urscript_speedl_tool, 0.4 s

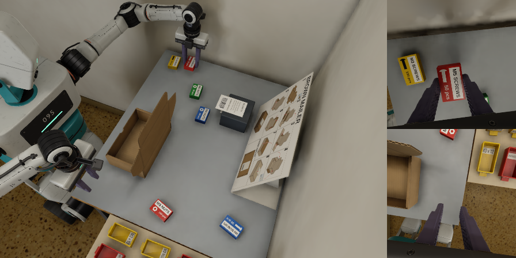R -297 848 325, 2 100 5, -38 5 -92, 34. L 14 942 931, 0 100 0, 94 0 -33, 45. Base. Camera 1010, 2 85 52, 100 -3 0

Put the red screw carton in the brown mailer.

speedl(in_tool([0.000, 0.000, 0.000, 0.00, 0.00, 0.00]), a=5) # right
rq_move(188) # right
speedl(in_tool([-0.013, -0.002, -0.089, 0.00, 0.00, 0.19]), a=5) # left
rq_move(171) # left
set_base([0.000, 0.000, 0.000])
